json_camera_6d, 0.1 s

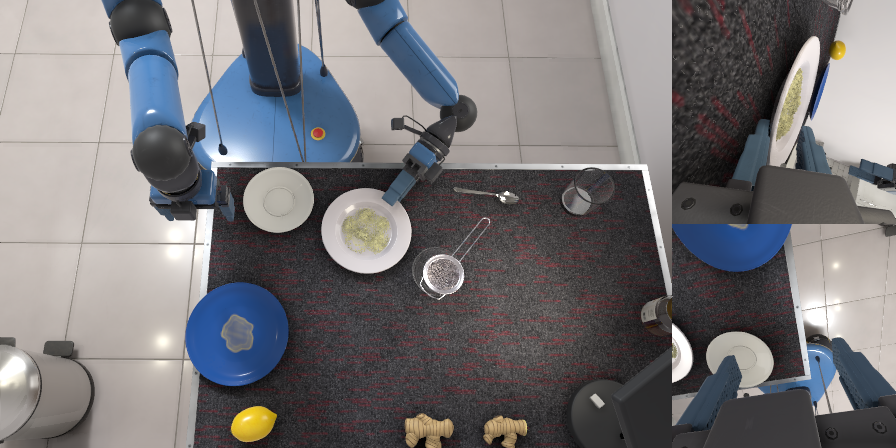R -238 -22 941, -1 33 94, -100 -1 0, 94. L 116 -52 1129, -61 79 8, -22 -7 -97, 30. Camera 1076, 0 -33 -94
{"right": {"position": [-0.238, -0.022, 0.941], "rotation": [-0.005, 0.943, -0.333, -1.000, -0.006, -0.004], "gripper": 0.094}, "left": {"position": [0.116, -0.052, 1.129], "rotation": [0.761, 0.613, -0.214, -0.220, -0.067, -0.973], "gripper": 0.030}}

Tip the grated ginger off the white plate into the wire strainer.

{"right": {"position": [-0.238, -0.022, 0.941], "rotation": [-0.004, 0.943, -0.333, -1.000, -0.006, -0.004], "gripper": 0.094}, "left": {"position": [0.112, -0.049, 1.128], "rotation": [0.761, 0.613, -0.213, -0.219, -0.067, -0.973], "gripper": 0.030}}
